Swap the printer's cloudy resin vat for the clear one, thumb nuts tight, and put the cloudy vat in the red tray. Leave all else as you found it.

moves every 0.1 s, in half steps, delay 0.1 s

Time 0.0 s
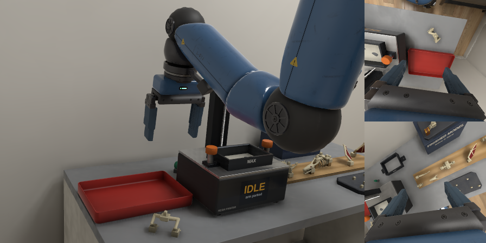C514 R607540510481593531597513521094e640515420 L498552439494599513410500457094e540520367

hold
B502498505
B508494519
B516488536
B522483550
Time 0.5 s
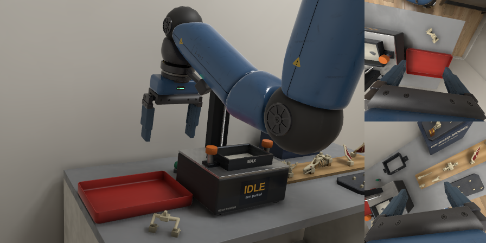C514 R601540511480593531596513525094e639515423 L495552437493599513411500454094e540520367

B526480559
B528479563
B527480561
B522483552
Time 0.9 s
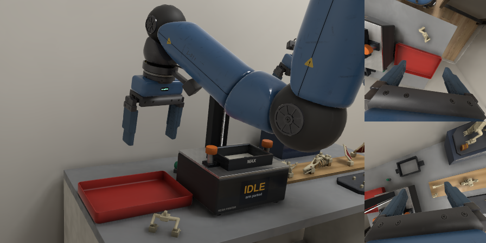C514 R573541525474593525589513544094e627515445 L485552430491599511423500437094e543520369

B516488539
B509493522
hold
hold
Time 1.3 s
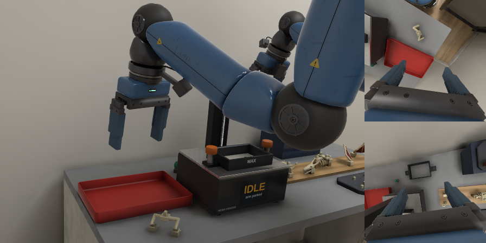C514 R561540527472593523585513551094e622515453 L480552426490599511428500431094e544520370

hold
hold
hold
hold
